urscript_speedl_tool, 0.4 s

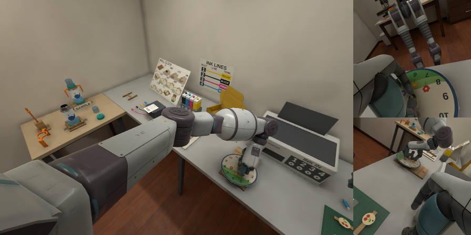R 740 581 234, -8 99 -9, -84 -2 55, 27, tips 22 25 153, 22 90 155, 9 54 93. L 327 681 376, -11 99 3, 33 1 94, 2, tips 26 -42 134, 28 -72 136, 9 -55 78. Base. Camera 718, 0 66 75, 100 0 0

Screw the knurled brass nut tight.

speedl(in_tool([0.000, 0.000, 0.000, 0.00, 0.00, 0.00]), a=5) # right
rq_move(197) # right
set_thumb([0.000, 0.000, 0.000]) # right
set_index([0.000, 0.000, 0.000]) # right
set_middle([0.000, 0.000, 0.000]) # right
speedl(in_tool([0.003, -0.003, 0.000, -0.10, -0.01, 0.77]), a=5) # left
rq_move(255) # left
set_thumb([-0.003, -0.001, -0.002]) # left
set_index([0.000, 0.000, 0.000]) # left
set_middle([0.000, 0.000, 0.000]) # left
set_base([0.000, 0.000, 0.000])
